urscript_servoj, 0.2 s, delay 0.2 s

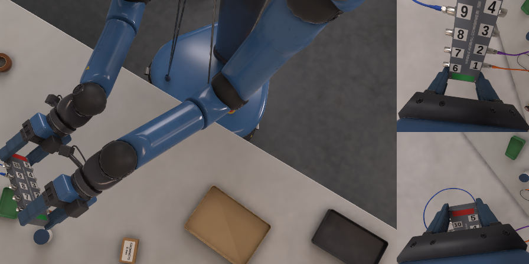R joints -24 9 101 -53 -51 -17, 662 -111 355, 94 -27 -22, -9 43 -90, 60. L joints -15 19 101 2 -43 65, 719 36 419, 93 -28 -23, -9 43 -90, 60. Torso joints 816. Base. Camera 461 270 1326, -11 -9 -99, -62 78 0
servoj([-0.4160, 0.1653, 1.7647, -0.9198, -0.8967, -0.3020]) # right
rq_move(93) # right
servoj([-0.2642, 0.3261, 1.7546, 0.0430, -0.7447, 1.1392]) # left
rq_move(93) # left
set_torso([0.816])
set_base([0.000, 0.000, 0.0000])

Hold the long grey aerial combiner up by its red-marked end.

servoj([-0.4166, 0.1654, 1.7662, -0.9197, -0.8990, -0.3022]) # right
rq_move(120) # right
servoj([-0.2646, 0.3229, 1.7580, 0.0421, -0.7447, 1.1405]) # left
rq_move(44) # left
set_base([0.000, 0.000, -0.0001])
